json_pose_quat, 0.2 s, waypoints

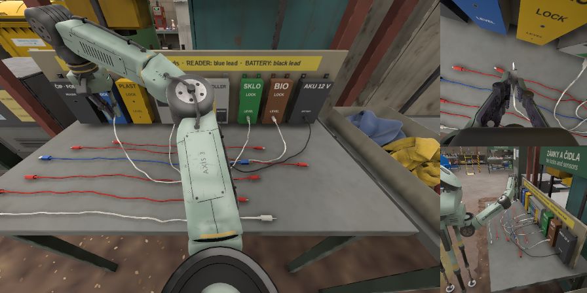R 715 385 147, 17 5 -98, 26 -97 0, 12. Base. Head 0 42. Camera 240 0 408, 74 0 -67, 0 -100 0
{"arm": {"position": [0.715, 0.385, 0.147], "rotation": [0.012, -0.987, -0.131, -0.089], "gripper": 0.012}, "base": [0.000, 0.000, 0.000], "head": [0.001, 0.732]}

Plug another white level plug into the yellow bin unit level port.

{"arm": {"position": [0.739, 0.374, 0.119], "rotation": [0.005, -0.993, -0.057, -0.099], "gripper": 0.000}}
